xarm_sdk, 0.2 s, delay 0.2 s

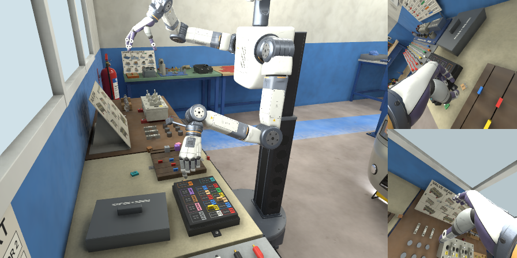R 595 -63 1261, 0 0 -100, 100 0 0, 96, tips 15 -12 123, 21 106 124, 4 106 125, -13 107 122, -28 104 102. L 462 373 847, -1 0 -100, -39 -92 0, 12, tips 15 -28 124, 15 -66 125, 6 -43 74, -10 -40 66, -21 -39 59. Base. Camera 579 1133 1352, -17 -90 -39, -98 19 0
right.set_servo_cartesian([595.2, -62.8, 1261.1, 180.0, 0.0, 90.0])
right.set_gripper_position(850)
right.move_thumb(15.0, -12.0, 123.1)
right.move_index(21.1, 105.6, 124.2)
right.move_middle(4.0, 106.3, 125.3)
right.move_ring(-12.5, 106.7, 121.6)
right.move_little(-28.1, 104.4, 102.2)
left.set_servo_cartesian([461.6, 372.8, 847.0, 179.9, 0.7, -22.9])
left.set_gripper_position(104)
left.move_thumb(14.7, -27.9, 124.2)
left.move_index(15.1, -66.0, 125.4)
left.move_middle(6.2, -43.1, 74.0)
left.move_ring(-10.1, -40.4, 65.8)
left.move_little(-21.0, -38.9, 59.4)
base.move(0.0, 0.0, 0.0)

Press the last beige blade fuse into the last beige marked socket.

right.set_servo_cartesian([595.4, -63.0, 1261.1, 180.0, 0.0, 90.0])
right.move_thumb(14.9, -12.0, 123.1)
left.set_servo_cartesian([463.2, 370.9, 843.2, 180.1, 0.0, -21.7])
left.move_thumb(14.8, -28.2, 123.7)
left.move_index(15.0, -65.2, 125.2)
left.move_middle(6.2, -43.3, 74.2)
left.move_ring(-10.1, -40.2, 65.1)
left.move_little(-20.7, -38.9, 59.6)
base.move(0.0, 0.1, 0.0)
